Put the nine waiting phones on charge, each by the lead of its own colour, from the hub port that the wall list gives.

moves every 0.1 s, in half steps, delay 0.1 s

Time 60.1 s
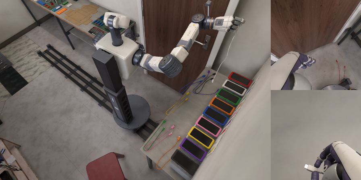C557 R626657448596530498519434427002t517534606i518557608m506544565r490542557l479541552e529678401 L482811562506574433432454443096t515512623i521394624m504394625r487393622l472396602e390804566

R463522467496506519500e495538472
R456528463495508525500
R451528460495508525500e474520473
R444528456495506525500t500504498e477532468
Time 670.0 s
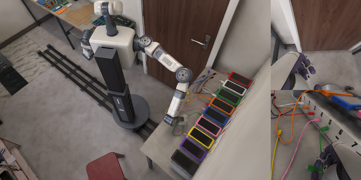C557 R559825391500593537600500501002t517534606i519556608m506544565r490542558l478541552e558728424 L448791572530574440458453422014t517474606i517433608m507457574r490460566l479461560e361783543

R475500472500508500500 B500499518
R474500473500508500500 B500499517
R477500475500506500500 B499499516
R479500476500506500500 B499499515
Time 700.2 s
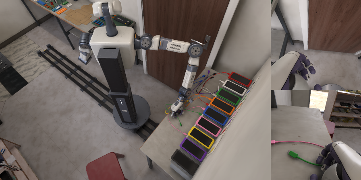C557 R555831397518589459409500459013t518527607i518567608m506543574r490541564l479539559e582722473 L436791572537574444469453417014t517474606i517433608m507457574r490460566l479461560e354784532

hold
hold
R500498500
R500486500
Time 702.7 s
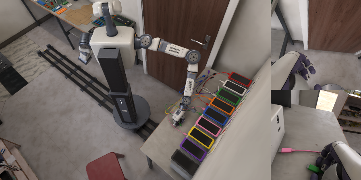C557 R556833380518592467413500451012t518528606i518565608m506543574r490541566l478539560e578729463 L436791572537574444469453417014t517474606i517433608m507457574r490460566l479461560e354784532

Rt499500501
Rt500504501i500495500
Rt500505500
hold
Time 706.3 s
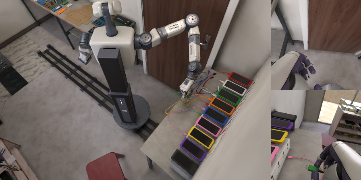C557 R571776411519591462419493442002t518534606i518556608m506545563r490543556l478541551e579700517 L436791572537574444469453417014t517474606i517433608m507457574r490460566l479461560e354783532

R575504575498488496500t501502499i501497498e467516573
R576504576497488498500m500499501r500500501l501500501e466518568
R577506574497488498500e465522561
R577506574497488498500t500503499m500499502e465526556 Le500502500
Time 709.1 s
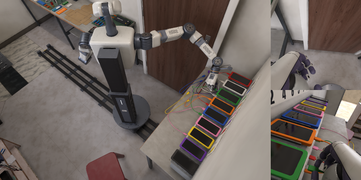C557 R626797435527591470430497429002t518534606i519557608m507544565r490543557l478541552e577722522 L436791572537574444469453417014t517474606i517433608m507457574r490460566l479461560e354783532

R501500498501502498500
R502500497
R505500496
R505500496
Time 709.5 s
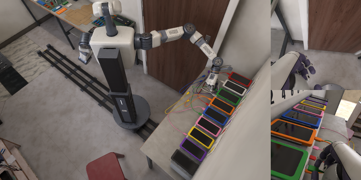C557 R627798434528591470429498429002t518534606i519557608m506544565r490543557l478541552e577722521 L436791572537574444469453417014t517474606i517433608m507457574r490460566l479461560e354783532

R505500496
R505500496
R505500496
Rt502504498
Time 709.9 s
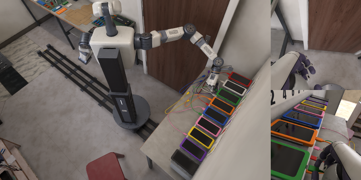C557 R627797434528591470429498429002t517534606i519557608m507544565r490543557l478541552e578722520 L436791572537574444469453417014t517474606i517433608m507457574r490460566l479461560e354783532

Ri501495497m500500499r500500499
Rt502505498i501494497m500501498l501500499
Rt502508496i502491495m500500499l501500500
R504502498500502500500t503518490i504483489m500500501r500500501
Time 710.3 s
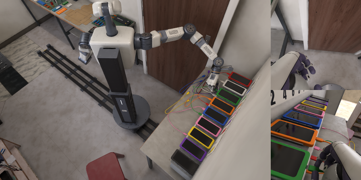C557 R627797434528591470429498429002t518534606i519557608m507545564r490542557l478541552e578722520 L436791572537574444469453417014t517474606i517433608m507457574r490460566l479461560e354783532

R506500497500506500500t504527481i505475479
R509500496500508500500t505529479i506473477m500501500r499500500
R509500496500508500500i507472476r500500499l500500499
Rm500500498r500501498
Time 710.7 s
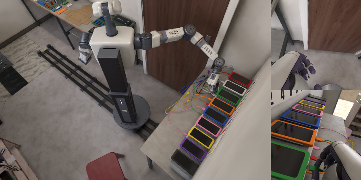C557 R628797434526591468426498432000t517536605i518557608m507545564r490542558l479541552e578723519 L436791572537574444469453417014t517474606i517433608m507457574r490460566l479461560e354783532

Rt506528479i508471475
Rm500500499
hold
R505500496498500499500
R505502496494500494500
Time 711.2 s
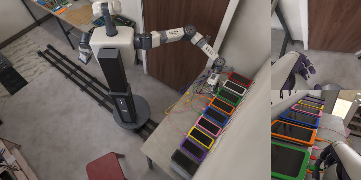C557 R628797434526591468425498433000t517537606i518558609m507545563r490543556l478541551e578723518 L436791572537574444469453417014t517474606i517433608m507457574r490460566l479461560e354783532

R506504494490498490500
R507504492492498491500
R509502492
R512500491
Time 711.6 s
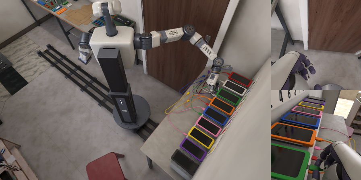C557 R628798434531588464426499433000t516537606i518558609m507545563r490543556l478541551e577725521 L436791572537574444469453417014t517474606i517433608m507457574r490460566l479461560e354783532

R513500489
Rt506526480i508470474
hold
hold
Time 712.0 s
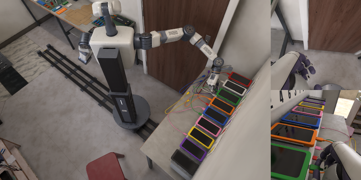C557 R629798433531588464426499433000t516538605i518559609m507545563r490543556l478541551e577725520 L436791572537574444469453417014t517474606i517433608m507457574r490460566l479461560e354783532

R513500489502502501500
R514498487502504504500
R518498485
R519500483t507526479
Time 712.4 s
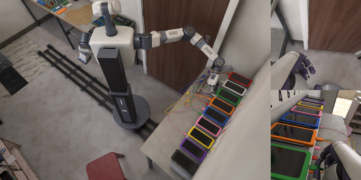C557 R629798433529589464424498435000t515538605i518559609m507545563r490543556l478541551e578725519 L436791572538574444469453417014t517474606i517433608m507457574r490460566l479461560e354783532

hold
hold
hold
R502500492500500500500t504514492i504482490
R496502495t500499500i500499500
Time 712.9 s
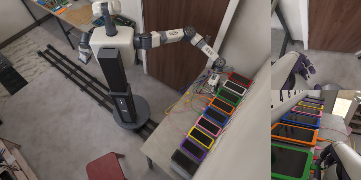C557 R630798433529589464424498435000t514539604i518560609m507545563r490543556l478541551e578725517 L436791572537574444469453417014t517474606i517433608m507457574r490460566l479461560e354783532

R495502497t500498500i500502500
Rt500497499i500505500
Rt501493500i499508499m500499503r500499502l500499501
R497500498t502491501i499505499m500499507r500500504l501497503
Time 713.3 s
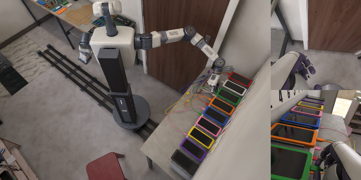C557 R629798432529589464424498435003t514536605i518561609m507545563r490543556l478541551e578725518 L437791572537574444469453417014t517474606i517433608m507457574r490460566l479461560e354783532

R493498505t503493502m500498507r500499504l501498505
R488496514t502498502m500499507r500497504l500499503
R481490521t501501501m500500505r500497504l500500502
R474488525i500499500r500499504l500500502
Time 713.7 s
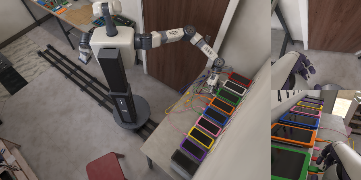C557 R628797433529589464424498435013t517527606i517566608m507543571r490542561l479539555e577724520 L437791572537574444469453417014t517474606i517433608m507457574r490460566l479461560e354783532

R481492517r500501503
Rr500500502l501500502
Rr500500502
Rl500500502
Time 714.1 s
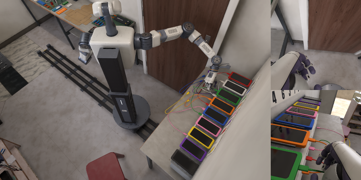C557 R624796437529589464424498435011t517528607i517565608m507544574r490540565l479539557e576722525 L436791572537574444469453417014t517474606i517433608m507457574r490460566l479461560e354783532

hold
hold
R478478518t500499500i500501500
R459456534e472476560
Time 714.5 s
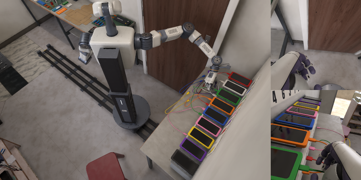C557 R624796436529589464424498435011t517529607i517565608m507544574r490540566l478539559e576722525 L436791572537574444469453417014t517474606i517433608m507457574r490460566l479461560e354783532

R449440549e462462575
R447434548 Le500500500
R448430546
R451430541
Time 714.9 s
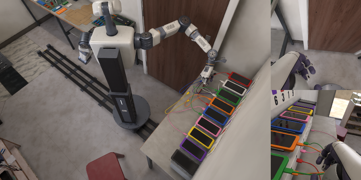C557 R615785445529589464424499435012t517528607i517566608m507544574r490540566l478539559e569715538 L436791572537574444469453417014t517474606i517433608m507457574r490460566l479461560e354783531

R454426540
R456434537
R470458524
R491484508
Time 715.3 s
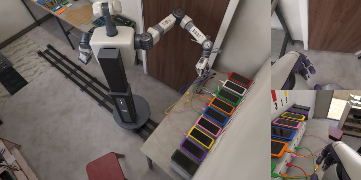C557 R605770453529589464424499435012t517528607i517566608m507544574r490540566l478539559e560706549 L437791572537574444469453417014t517474606i517433608m507457574r490460566l479461560e354783532

hold
hold
hold
hold
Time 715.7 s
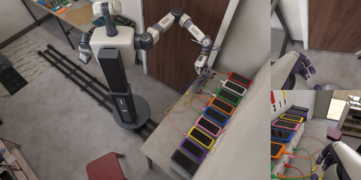C557 R604768454529589464424498435012t517528607i517566608m507544574r490540566l478539559e558704551 L437791572537574444469453417014t517474606i517433608m507457574r490460566l479461560e354783532

R497500501
hold
R500500500
hold
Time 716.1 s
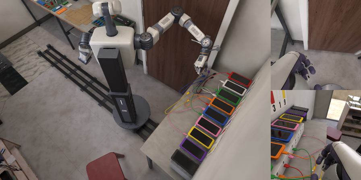C557 R603768454529589464424498435012t517528607i517566608m507544574r490540566l478539559e558705551 L436791572537574444469453417014t517474606i517433608m507457574r490460566l479461560e354783532

hold
hold
R500496493498500499500
R499488474492502498500e506494494
R496474447486502497500e517494482
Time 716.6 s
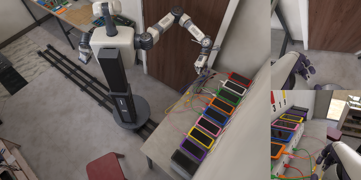C557 R603768454529589464424498435012t517528607i517566608m507544574r490540566l478539559e558705551 L436791572537574444469453417014t517474606i517433608m507457574r490460566l479461560e354783532

R492460422480502495500e525492473
R487448398471500495500e529488466
R479440380465498496500e535486455
R473432369463496497500e539490448
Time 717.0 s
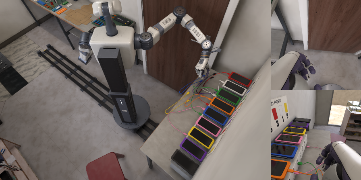C557 R602760438531581451423491437012t517528607i517566608m507544574r490540566l478539559e563702545 L436791572537574444469453417014t517474606i517433608m507457574r490460566l479461560e354783531

R465428360463494500500e543492442
R458432361464490502500e543496433
R450440365468486507500e543498421
R443456375475482511500e541500417
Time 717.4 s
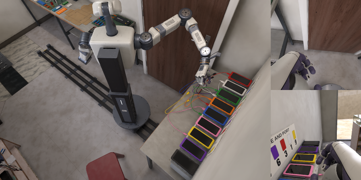C557 R596745409534567434426475437012t517528607i517566608m507544574r490540566l478539559e572700533 L437791572537574444469453417014t517474606i517433608m507457574r490460566l479461560e354783531

R436474387485480514500e537502411
R431500403497478514500
R424522419507478516500e528514410
R417540436519482515500e523516407
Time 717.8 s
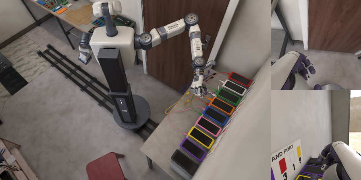C557 R583739385538563432438462431012t517528607i517566608m507544574r490540566l478539559e580700515 L436791572537574444469453417014t517474606i517433608m507457574r490460566l479461560e354784532

R411556458529486514500e516516412
R405566477535490511500e511520416
R405570496539494509500
R412564509538498506500
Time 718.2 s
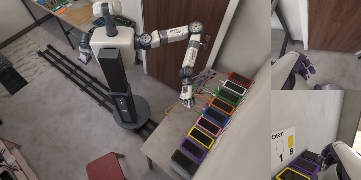C557 R565751376537578449450470418012t517528607i517566608m507544574r490540566l478539559e584704496 L436791572537574444469453417014t517474606i517433608m507457574r490460566l479461560e354784532

R419562520538502506500
R430550525535504504500
R444540525529504503500
R459528520521504500500
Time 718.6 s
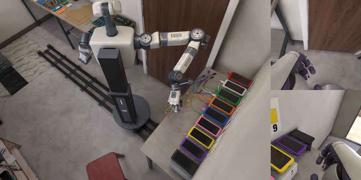C557 R548764380534590471451491413012t517528607i517566608m507544574r490540566l478539559e584707484 L436791572537574444469453417014t517474606i517433608m507457574r490460566l479461560e354783532

R476516514512502500500
R491506504504502500500
hold
hold
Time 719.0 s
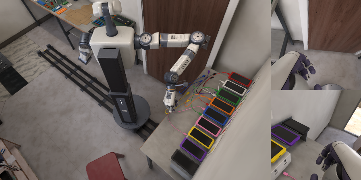C557 R542768383534592480449500414012t517528607i517566608m507544574r490540566l478539559e584709480 L436791572537574444469453417014t517474606i517433608m507457574r490460566l479461560e354783532

hold
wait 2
R502500501
R503500499
hold
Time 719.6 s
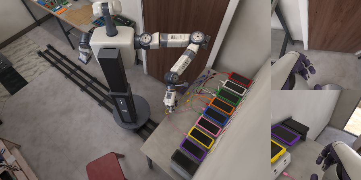C557 R542768383533592480449500414012t517528607i517566608m507544574r490540566l478539559e584709480 L436791572537574444469453417014t517474606i517433608m507457574r490460566l479461560e354783532

R500500500
hold
R501502498
R519524483
R538548466
R551566455
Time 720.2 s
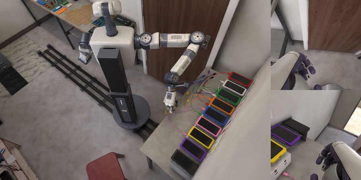C557 R543769382533592480449500414012t517528607i517566608m507544574r490540566l478539559e584709479 L436791572537574444469453417014t517474606i517433608m507457574r490460566l479461560e354783532

R555574453501500498500
R550582457
R541588464500500500500
R531594474
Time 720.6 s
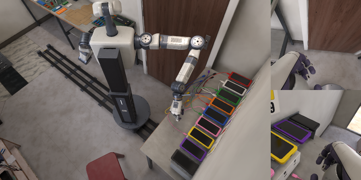C557 R554785373534592481449501414012t517528607i517566608m507544574r490540566l478539559e583713473 L437791572537574444469453417014t517474606i517433608m507457574r490460566l479461560e354783532

R522600482
R517600487
R515598486
R514588487
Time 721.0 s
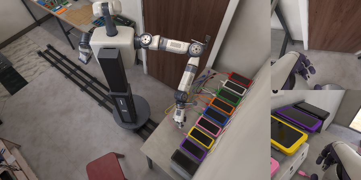C557 R559805369534592481449500414012t517528607i517566608m507544574r490540566l478539559e580720465 L436791572537574444469453417014t517474606i517433608m507457574r490460566l479461560e354783532

R510572490
R507542495
hold
hold
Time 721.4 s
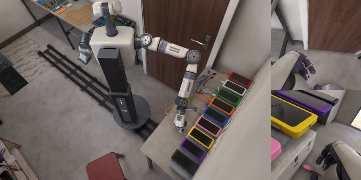C557 R562820367534592480449500414012t517528607i517566608m507544574r490540566l478539559e577727460 L437791572537574444469453417014t517474606i517433608m507457574r490460566l479461560e354783532

hold
R500500500
hold
R501512491
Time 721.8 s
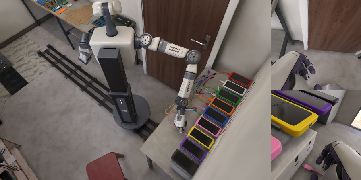C557 R562820367534592480449500414012t517528607i517566608m507544574r490540566l478539559e577727460 L436791572537574444469453417014t517474606i517433608m507457574r490460566l479461560e354783532

R502536473500504500500
R501552466500508500500
R503552471
R503544483500504500500
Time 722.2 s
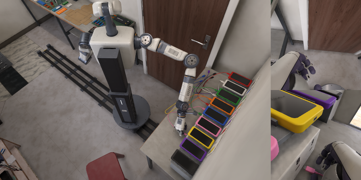C557 R562828362533592479446500416012t517528607i517566608m507544574r490540566l478539559e574732455 L436791572537574444469453417014t517474606i517433608m507457574r490460566l479461560e354783532

R501534494
R500520500
R499510502
Rt500499500
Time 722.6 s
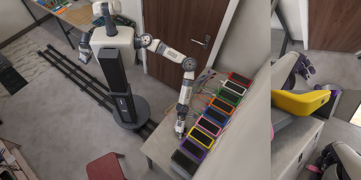C557 R562833360533592479445500416012t517528606i517566608m507544574r490540566l478539559e571736452 L436791572537574444469453417014t517474606i517433608m507457574r490460566l479461560e354783532

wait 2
Rt500504500i500495500
hold
R502506501
Rt500503500i501495500
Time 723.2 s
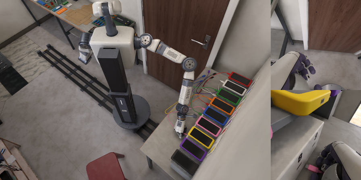C557 R562833360533592479445500416009t518530606i518563607m507544574r490540566l478539559e571736452 L436791572537574444469453417014t517474606i517433608m507457574r490460566l479461560e354783532

hold
Rt499500501i500496501
Rt499497501i500496501
Ri500496501
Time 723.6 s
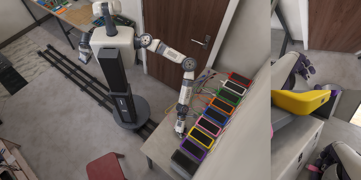C557 R562833360533592478445500416004t518532606i519558607m507544574r490540566l478539559e571736452 L436791572537574444469453417014t517474606i517433608m507457574r490460566l479461560e354783532

Ri501495500
Ri501495500
Rt500501500i500499499
Rt500505499i500497498m500500498r500500498l501500499
